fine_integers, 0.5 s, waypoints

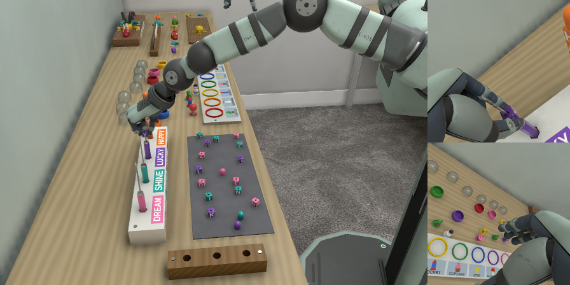R 546 -266 330, 0 0 -100, 97 -26 0, 81, tips 13 -10 103, 18 89 104, 3 90 105, -11 90 102. L 711 207 122, 7 -21 -97, -94 -33 0, 4, tips 13 -27 105, 13 -50 106, 5 -38 54, -8 -35 48. Base. Camera 361 940 600, 19 -82 -54, -98 -22 -1
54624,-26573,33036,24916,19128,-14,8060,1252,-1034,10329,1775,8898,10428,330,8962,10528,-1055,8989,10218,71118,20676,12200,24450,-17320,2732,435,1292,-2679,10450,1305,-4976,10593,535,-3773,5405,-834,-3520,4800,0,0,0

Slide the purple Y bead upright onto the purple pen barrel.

54579,-26582,33056,24906,19119,-25,8060,1251,-1032,10330,1776,8896,10428,329,8961,10529,-1056,8988,10219,71057,20698,10291,24457,-17320,2754,0,1292,-2878,10350,1305,-4774,10493,532,-3778,5403,-832,-3523,4792,9,-5,-4
